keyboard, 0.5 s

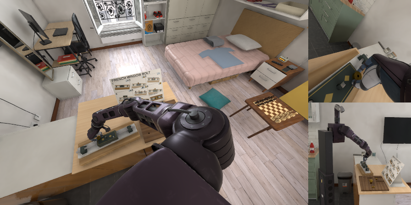R -371 697 199, 0 100 0, -77 0 -64, 12, tips 13 22 105, 13 56 106, 5 36 62, -8 34 55, -18 33 50. Base. Head -48 55. Camera 810, 0 82 57, 100 0 0

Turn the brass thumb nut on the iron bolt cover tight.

> d1 e25 x12 thumb 2 18 -6 index 3 -18 -8 middle 0 0 -3 ring 0 0 -4 little 1 0 -3
